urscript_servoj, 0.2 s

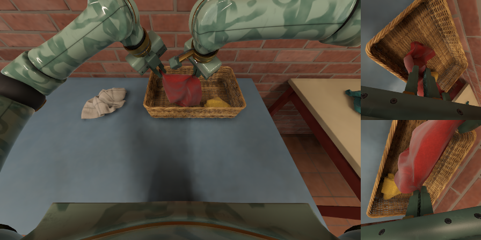R joints 117 23 -100 104 103 -94 -17, 554 -61 225, 49 0 -87, 68 63 38, 2. L joints 88 30 -63 104 103 -107 -40, 558 73 229, 38 -29 -88, 52 -72 46, 12. Torso joints 275. Base. Head 0 56. Camera 164 0 497, 56 0 -83, 0 -100 0
servoj([2.0460, 0.4011, -1.7536, 1.8207, 1.8031, -1.6352, -0.2925]) # right
rq_move(250) # right
servoj([1.5296, 0.5211, -1.0981, 1.8189, 1.8003, -1.8730, -0.7059]) # left
rq_move(228) # left
set_torso([0.275])
set_base([0.000, 0.000, 0.0000])
set_head([0.0014, 0.9775])

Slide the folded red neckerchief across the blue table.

servoj([2.0873, 0.3944, -1.7310, 1.7773, 1.8394, -1.6590, -0.3185]) # right
rq_move(252) # right
servoj([1.5899, 0.5057, -1.0850, 1.7718, 1.8407, -1.8975, -0.7199]) # left
rq_move(241) # left
